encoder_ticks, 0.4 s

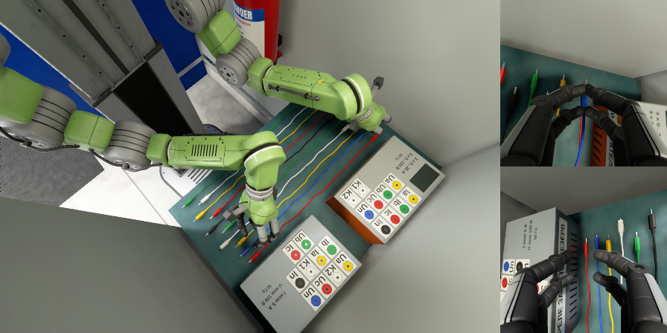R joints -32 -7 47 68 9 -129 -100, 515 -102 105, 32 -50 -81, -91 8 -41, 28, tips 18 -22 147, 18 22 146, -18 22 146, -18 -22 146. L joints 6 4 20 88 6 -107 -152, 568 363 97, 31 50 -81, 94 -2 35, 0, tips 18 6 144, 18 -3 143, -18 -7 145, -18 9 145. Torso joints 761. Base. Camera 542 -99 746, -24 19 -95, 76 65 -6
1684,1963,2580,2820,2153,576,909,28,18,-22,147,18,22,146,-18,22,146,-18,-22,146,2111,2096,2271,3052,2119,830,317,0,18,6,144,18,-3,143,-18,-7,145,-18,9,145,761,0,0,2048

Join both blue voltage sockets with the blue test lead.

1642,2018,2524,2745,2050,572,822,28,18,-22,146,18,22,146,-18,22,146,-18,-22,146,2193,2118,2318,3039,2318,719,433,0,18,-28,117,18,41,101,-18,42,99,-18,-40,100,757,0,0,2048
